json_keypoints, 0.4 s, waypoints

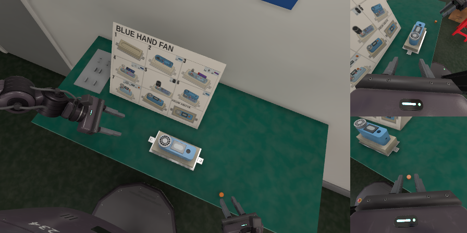R 295 -306 63, 61 39 -69, 54 -84 0, 30. L 381 142 139, 23 -73 -64, -95 -30 -1, 57. Base. Camera 227 -87 776, 38 9 -92, 38 -92 6
{"right": {"points": [222.6, -352.1, 146.6, 281.9, -284.7, 63.2, 308.7, -326.7, 63.2]}, "left": {"points": [353.2, 229.2, 216.1, 344.3, 130.3, 138.5, 417.5, 153.2, 139.0]}, "base": [0.0, 0.0, 0.000]}

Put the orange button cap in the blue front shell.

{"right": {"points": [240.5, -339.6, 111.7, 299.8, -272.1, 28.3, 326.7, -314.1, 28.3]}, "left": {"points": [353.3, 228.8, 215.6, 344.3, 129.9, 138.0, 417.6, 152.7, 138.4]}}
